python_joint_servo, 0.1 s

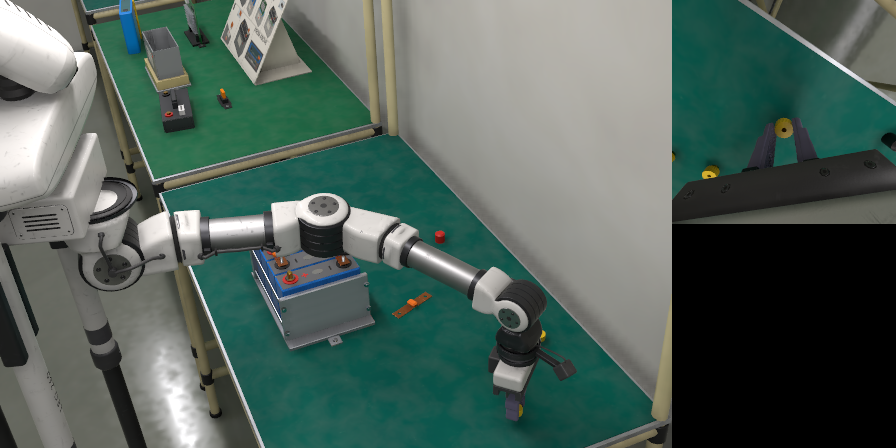R joints -12 88 98 53 87 83 -11, 895 -160 35, 0 1 -100, -49 -87 0, 24. Torso joints 639. Base. Camera 644 -1204 1160, -2 82 -57, 100 -4 -8
arm.servo_j([-0.214, 1.540, 1.713, 0.917, 1.513, 1.441, -0.195])
arm.gripper.move(0.024)
torso.move(0.639)
base.move(0.000, 0.000, 0.000)

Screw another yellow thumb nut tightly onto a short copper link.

arm.servo_j([-0.368, 1.580, 1.713, 1.167, 1.505, 1.454, -0.418])
arm.gripper.move(0.000)
